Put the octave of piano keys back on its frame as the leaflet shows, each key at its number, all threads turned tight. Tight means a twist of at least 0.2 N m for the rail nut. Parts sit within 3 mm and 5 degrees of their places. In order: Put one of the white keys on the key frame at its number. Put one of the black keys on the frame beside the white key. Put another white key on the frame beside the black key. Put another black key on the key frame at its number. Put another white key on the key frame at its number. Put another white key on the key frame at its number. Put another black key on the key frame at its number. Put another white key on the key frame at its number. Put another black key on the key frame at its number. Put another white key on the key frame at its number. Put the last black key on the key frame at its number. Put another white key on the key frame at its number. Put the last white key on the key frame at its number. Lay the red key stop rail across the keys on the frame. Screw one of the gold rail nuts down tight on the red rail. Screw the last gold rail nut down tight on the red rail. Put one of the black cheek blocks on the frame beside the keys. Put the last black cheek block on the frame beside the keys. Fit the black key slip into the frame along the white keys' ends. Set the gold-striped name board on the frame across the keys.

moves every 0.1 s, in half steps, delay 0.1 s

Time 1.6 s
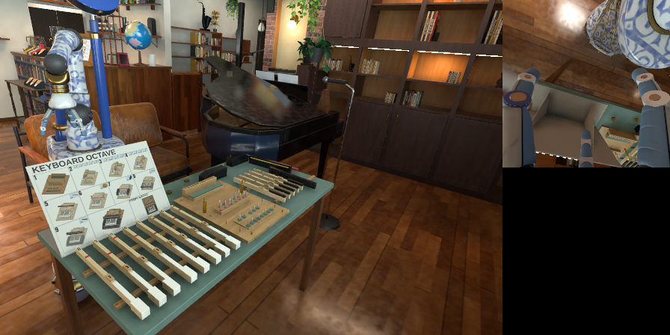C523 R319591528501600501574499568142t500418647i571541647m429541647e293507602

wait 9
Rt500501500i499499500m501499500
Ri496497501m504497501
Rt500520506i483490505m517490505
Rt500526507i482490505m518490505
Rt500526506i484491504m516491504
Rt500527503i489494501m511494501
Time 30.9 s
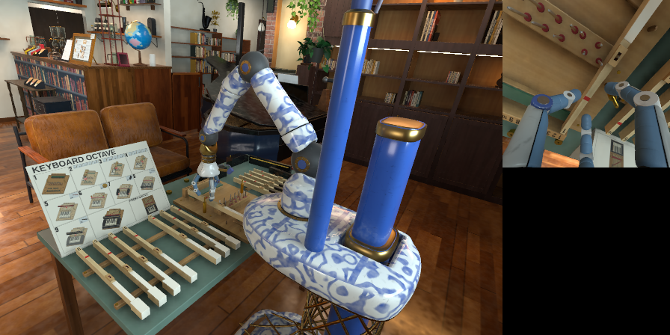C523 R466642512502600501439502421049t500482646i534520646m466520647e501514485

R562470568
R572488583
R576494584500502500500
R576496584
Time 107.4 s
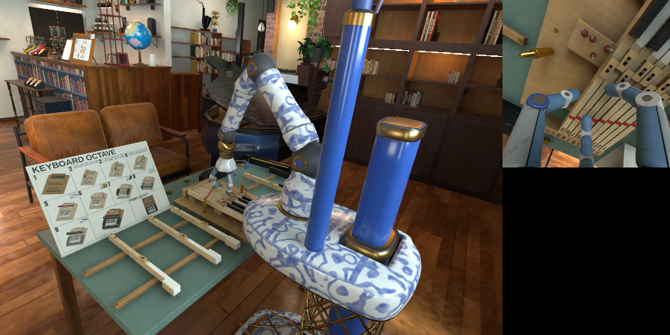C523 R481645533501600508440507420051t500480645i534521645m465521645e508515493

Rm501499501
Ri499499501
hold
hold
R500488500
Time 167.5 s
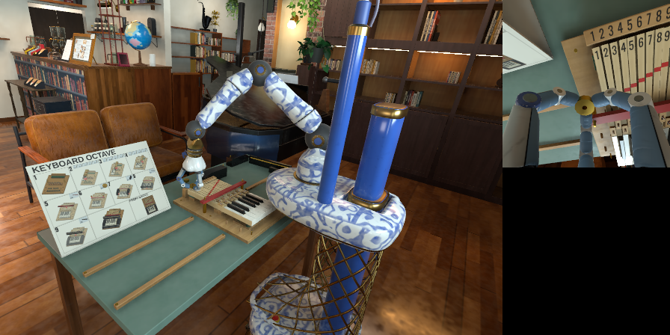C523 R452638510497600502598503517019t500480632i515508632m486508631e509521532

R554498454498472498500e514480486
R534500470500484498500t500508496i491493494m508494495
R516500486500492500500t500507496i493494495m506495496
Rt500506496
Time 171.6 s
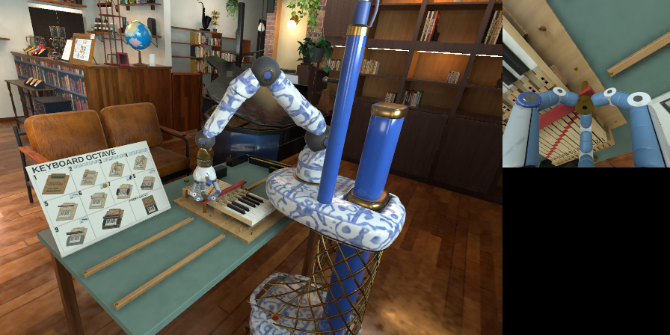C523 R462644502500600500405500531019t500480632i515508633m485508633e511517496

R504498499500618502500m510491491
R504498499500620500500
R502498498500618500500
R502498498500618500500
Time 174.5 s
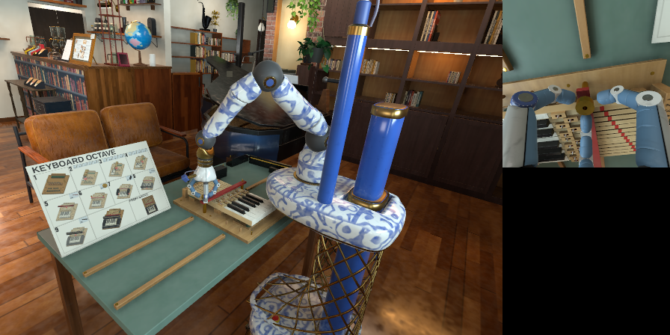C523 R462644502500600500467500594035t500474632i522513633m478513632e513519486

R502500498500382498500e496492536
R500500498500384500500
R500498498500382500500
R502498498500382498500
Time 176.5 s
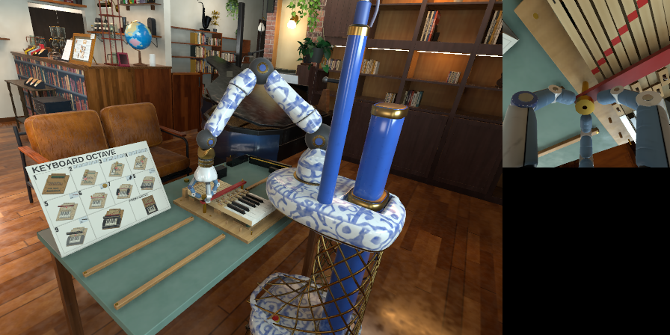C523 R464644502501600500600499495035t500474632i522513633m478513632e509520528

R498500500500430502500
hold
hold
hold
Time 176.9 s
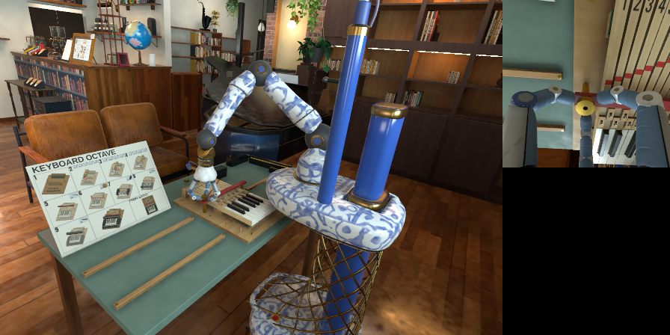C523 R463644502500600500589500546035t500474632i522513633m478513632e508522534

Rt500506500i496497500m504498500
R502500500500502500500
R502500500500504500500i496498500
R502500500500504500500t500498500i495498500m504498500
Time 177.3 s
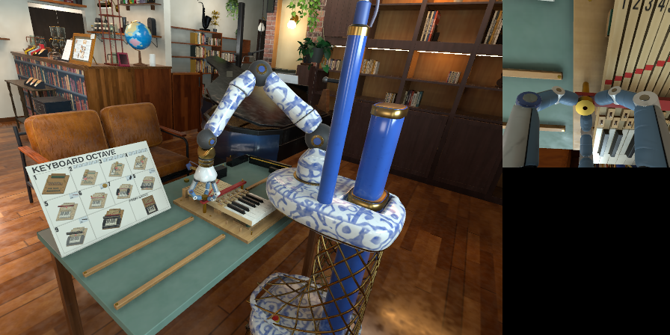C523 R463644502500600500589500545027t500479633i519511633m481511632e508522534

R502500500500506500500t500498500i496498500m504498500
R502500500500508500500i496497500m504498500
R500500500500510500500i498499500m499500500
R500500500500514500500t500504498i495498497m504498497
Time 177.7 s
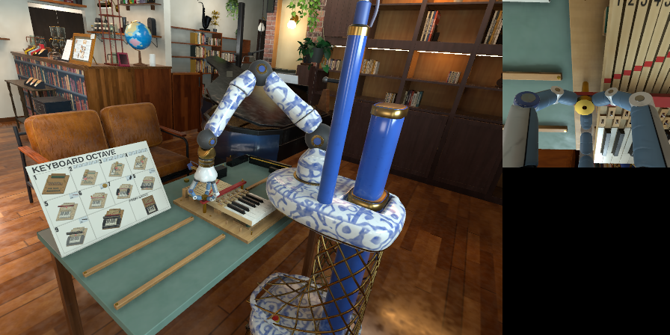C523 R464644502500600500592500540024t500477633i516509633m484509633e508521534

R500500498500526500500t500508496i491495493m509495494
R500500498500542500500
R500498498500572500500t500505497m508495495
R502498498498600500500t500506497i490496494m508494495
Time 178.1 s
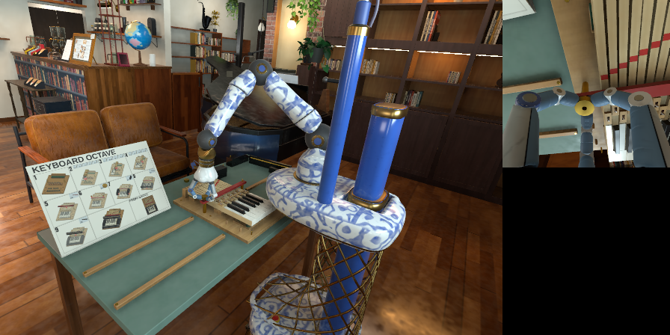C523 R464644502500600500599500516021t500480632i515507632m485510631e508521532

R500498496498616500500i489496493m509493494
R500498498500620500500t500507496i487495492m510493493
R500498498500620500500
R500498498500618500500
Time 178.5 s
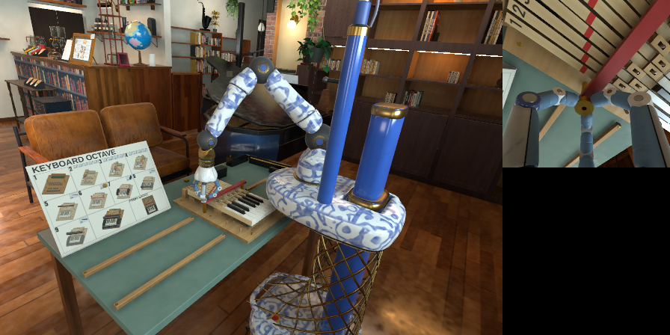C523 R464644502500600500578500437020t500480632i515507632m485509631e509518524

R500498498500618500500i488496493m510493493
R498498498500620500500
R498498498498620500500
R498498498498618500500
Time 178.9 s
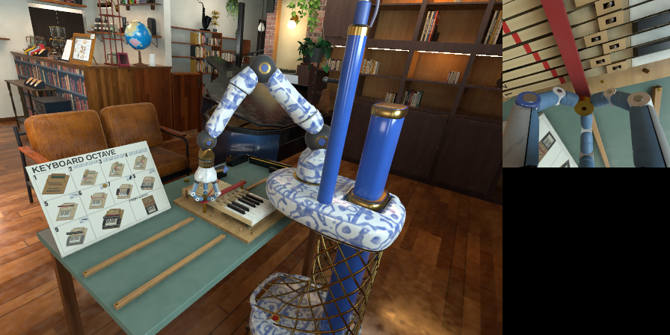C523 R464644501500600500502500400020t500480631i514507632m485509632e510516515

R498498500500618500500
R500498500500618500500
R500498500500618500500
R500498500500618500500e506502454
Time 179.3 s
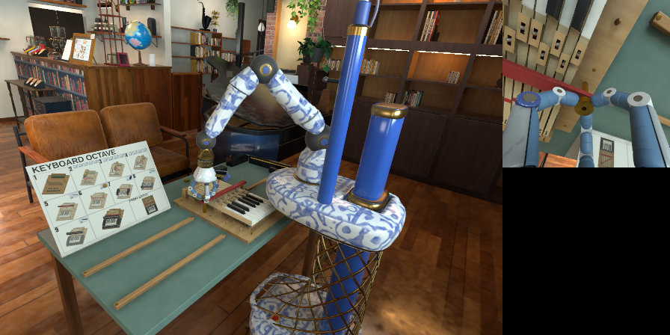C523 R463644501500600500425500434020t500480631i514507632m485509632e510516507

R500498502500618500500
R500498502500618500500
R500498502500620502500
R502498502500620502500
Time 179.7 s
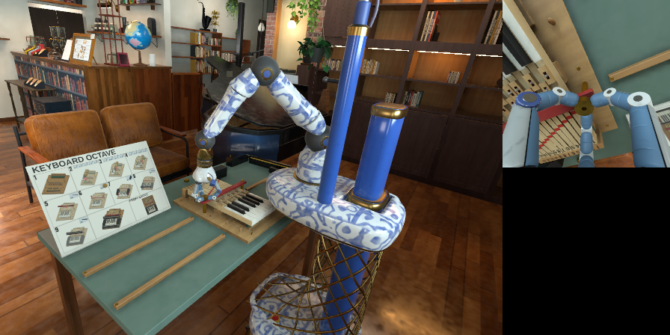C523 R462644501501600500401501515020t500480631i514507632m485509632e511517499

R502498502500618502500
R502498500500618500500i488496493m511492492
R502498500500618500500
R502498500500620500500e508514453
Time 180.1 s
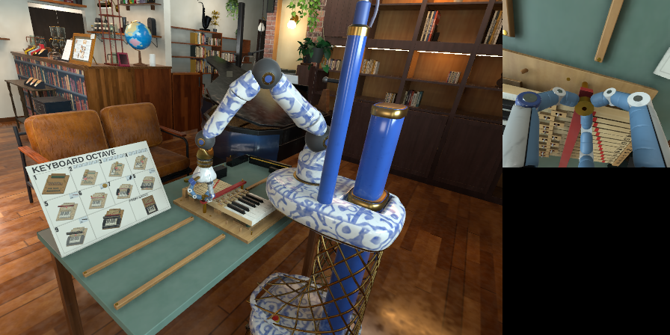C523 R462644502500600500448500585020t500480631i514508632m485510632e512519491

R502498500500618500500
R502498500502618502500
R504498500502618502500
R504498499500620500500
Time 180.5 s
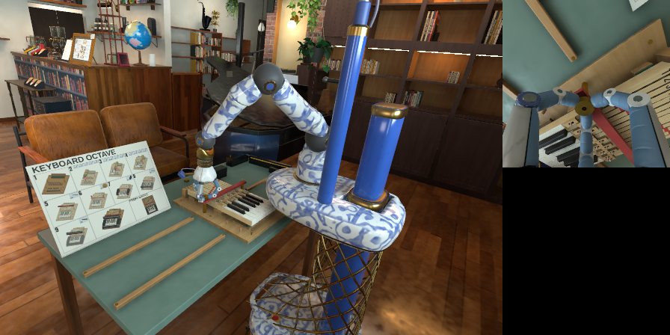C523 R463644502500600500532500595020t500480631i514508632m485510632e513522482

R502498498500620500500
R502498498502618500500
R502498498502618500500e510526455
R502498498500610500500
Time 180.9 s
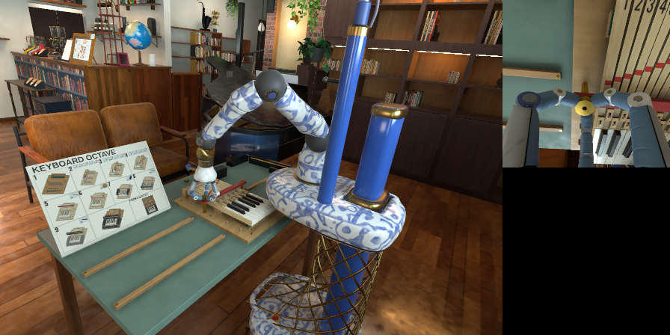C523 R463644502500600500593500536020t500480631i514508632m485510632e515526474

R500498498500570500500
R500498498500528500500
hold
hold
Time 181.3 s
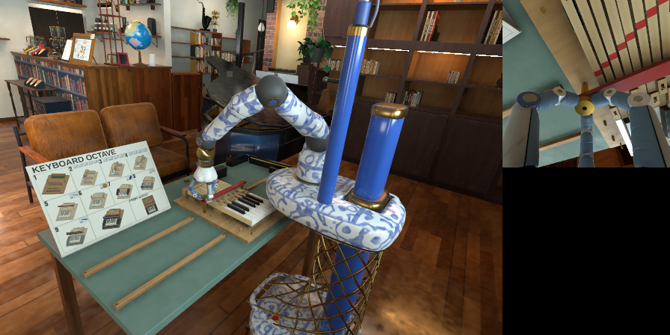C523 R463644502500600500600500494020t500480631i514508632m485510632e515529469

R500496500500492500500t500505498i490497494m509494494
R500496500500482500500t500502499i496499498m503498498
R500496498500468500500t500499500i501500500m500501500
R498496498500450500500i501500500m499501500
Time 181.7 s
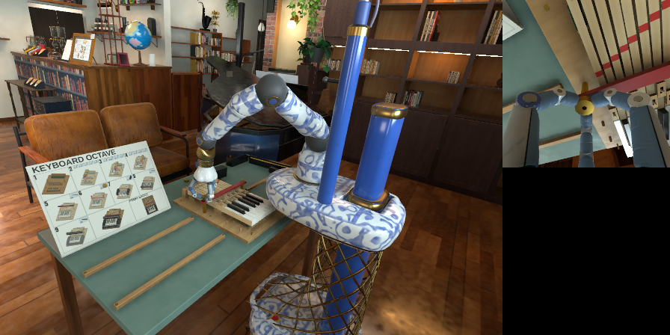C523 R463644502500600500600500501021t500480632i515509633m484510632e515529469

R500498500502420498500t500498499i501500499e498486518
R500500502502394498500t500498499i501500499m498501499
R498500502500382498500t500495500i505503499m496502499
R498500502498380498500t500497501i507504499m495502500
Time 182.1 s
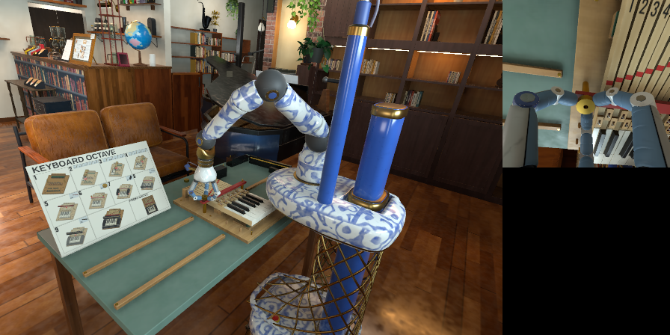C523 R463644502500600500580500559026t500477631i517510633m482511632e515526473

R498500500500380500500e493480537
R500500500500382500500i502501500
R500500498500380498500
R498500500500380498500
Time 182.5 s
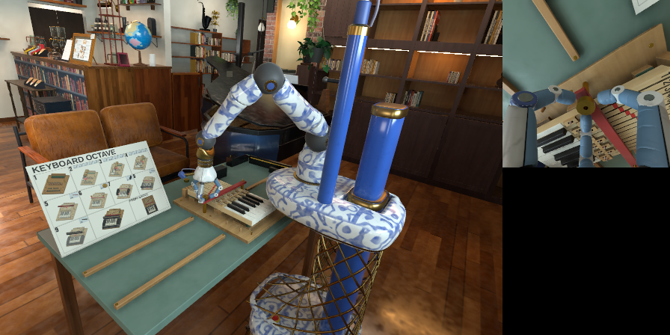C523 R463644502500600500506500600035t500474632i523513632m478513632e513521482

R498498498498380500500
R500498498498382500500
R500500498500382498500
R500500498500382498500e496494534
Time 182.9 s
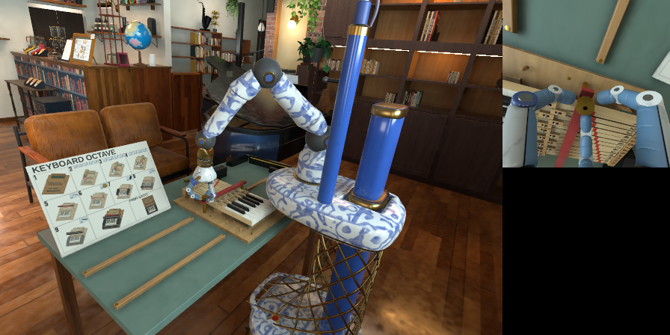C523 R463644502500600500427500568035t500475632i522513632m478513632e512518491

R500500498500382500500
R502500498500382500500
R502500500500382498500
R502500500500380498500
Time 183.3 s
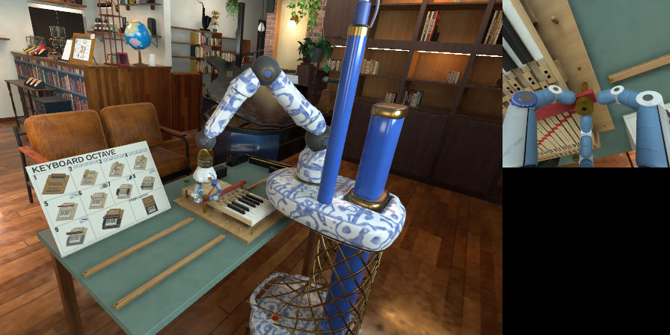C523 R463644501500600500401500488035t500475632i522513632m478513632e511517499

R502498500500382500500
R504498499500382500500
R502500498500382500500
R502500500500380498500e496502536
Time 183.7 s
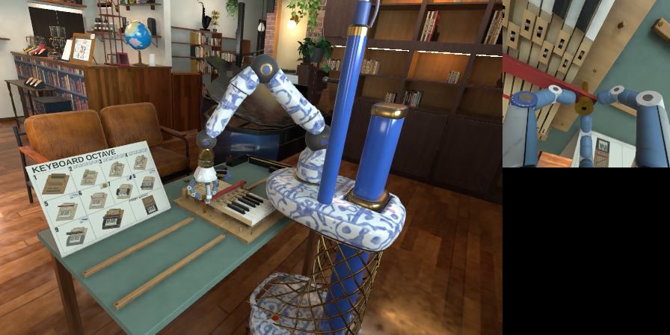C523 R463644501500600500446500416035t500475632i522513632m478513632e511516508

R502500502500382498500
R502500502500382500500
R502500502500382500500
R502500502500380500500
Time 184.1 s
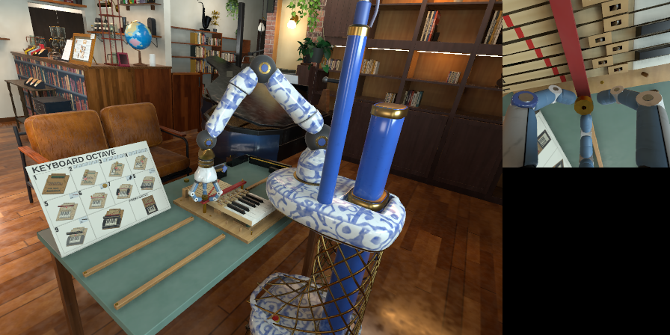C523 R464644501500600500530500405035t500475632i522513632m478513632e510517516

R500500502500382500500
R500500504500382500500
R500500502500382500500
R500500502500380500500e498512536
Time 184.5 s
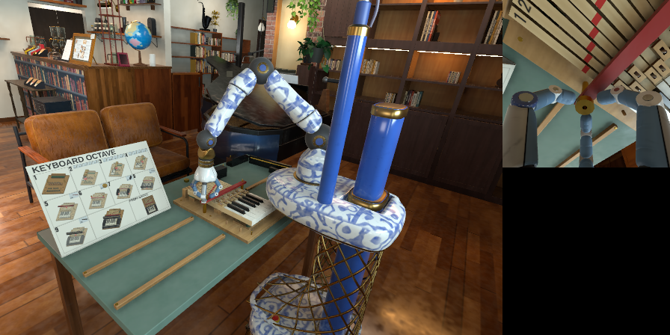C523 R464644502501600500592500462035t500475632i522513632m478513632e509519525

R500500502500380502500
R500500502500390502500
R500500502500432500500
R500500500500474500500
